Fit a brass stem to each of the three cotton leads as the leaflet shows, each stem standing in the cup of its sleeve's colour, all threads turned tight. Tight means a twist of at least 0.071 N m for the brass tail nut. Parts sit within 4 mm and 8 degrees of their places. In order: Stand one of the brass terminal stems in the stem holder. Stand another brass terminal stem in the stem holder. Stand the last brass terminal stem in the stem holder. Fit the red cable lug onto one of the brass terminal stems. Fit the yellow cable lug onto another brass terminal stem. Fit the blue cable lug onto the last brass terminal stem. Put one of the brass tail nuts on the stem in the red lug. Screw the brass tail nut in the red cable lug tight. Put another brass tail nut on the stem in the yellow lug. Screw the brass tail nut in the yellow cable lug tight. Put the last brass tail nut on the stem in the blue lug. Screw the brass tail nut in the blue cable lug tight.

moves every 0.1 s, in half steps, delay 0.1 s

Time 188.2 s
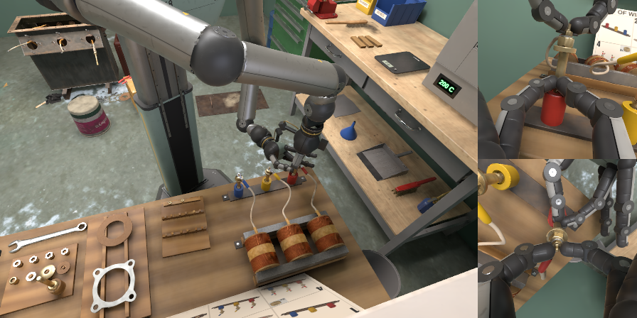C550 R553660385498600504553498585004t500488630i523600631m500510632r477602629e492558361 L551674389543481412410490458000t500507644i523403634m500494648r477404635e519622490

Ri500499500r500496503
hold
Rt500504497i500501499m500494496r500498502
Rt500505497i500502499m500493496r500498502
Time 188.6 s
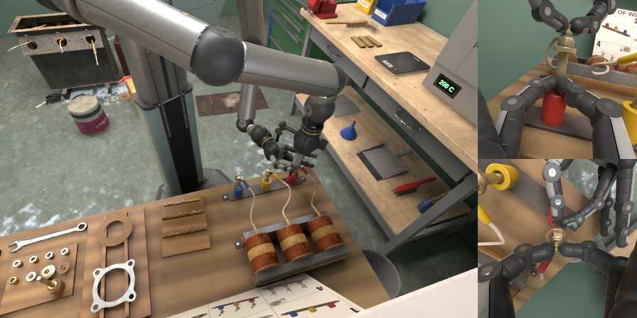C550 R553660386498600504553498585004t500488629i523596635m500510631r477599632e492558361 L551674389543481412410490458000t500507644i523403634m500494648r477404635e518622490

hold
Rt500506497i500501499m500491495r500496503
Rr500495504
Rt500507496i500498501m500490494
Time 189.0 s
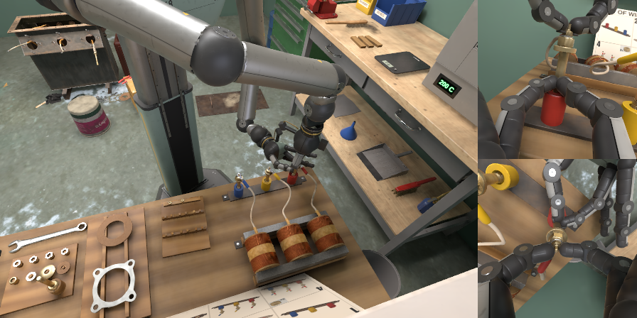C550 R553660386498600504553498585004t500488629i523597634m500510630r477596634e492558361 L551674389543481412410490458000t500507644i523403634m500494648r477404635e519622490

R498500498500504500500i500497502m500489494r500495503
R498500498500520500500t500508495i500496503m500488493r500496503
R498500498500538500500i500494504r500496502
R498500498500550502500t500509495m500487492r500497502
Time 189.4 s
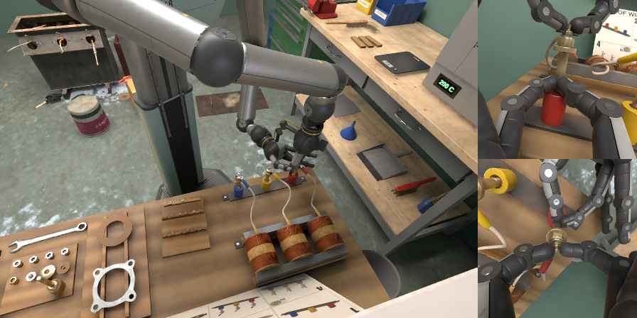C550 R553660386498600504561498579004t500488629i523594636m500510631r477591638e491559361 L551674389543481412410490458000t500507644i523403634m500494648r477404635e519622490

R498500498500558502500
R498500500498560502500t500510494i500497502m500485491r500498501
R498500498498554502500
R498500500500534500500t500510493i500497502m500484489r500498502
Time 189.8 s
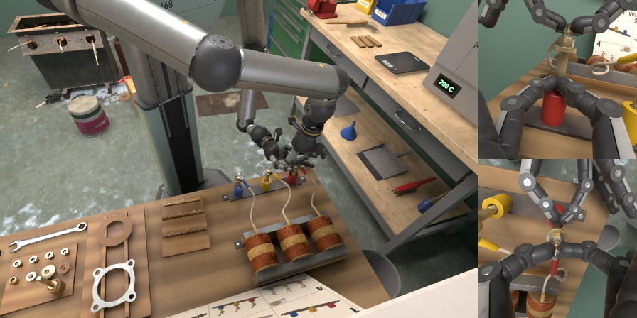C550 R554660385498600504588500547004t500488629i523589639m500510631r477588640e491562361 L551674389543481412410490458000t500507644i523403634m500494648r477404635e519622490

hold
R496500500500502500500t500511492i500497501m500482488r500497502
hold
R498500500500502500500t500512492i500497501m500481487r500499500
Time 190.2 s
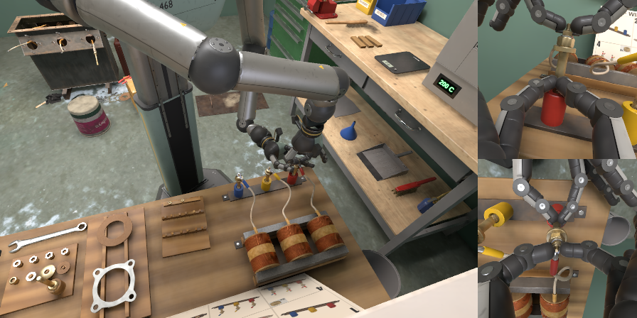C550 R553660385498600504593500538004t500488629i523585641m500510631r477586642e490563361 L551674389543481412410490458000t500507644i523403634m500494648r477404635e519622490

R498500500500516500500i500498501m500480486r500498501
R496500500500536500500t500513491i500498502r500497501
R496500500500544502500i500497502m500479485
R498500500500546502500
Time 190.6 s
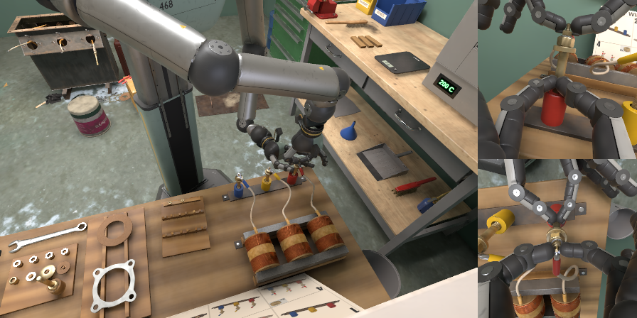C550 R553660385498600504598501521004t500488629i523583642m500510631r477583643e490564361 L551674389543481412410490458000t500507643i523403634m500494648r477404635e519622490

R498500500498546500500t500514490i500497501m500478484r500498501
R496500500498544500500t500515489i500497501m500477483r500498501
R496500500500528500500
Ri500498501r500498501
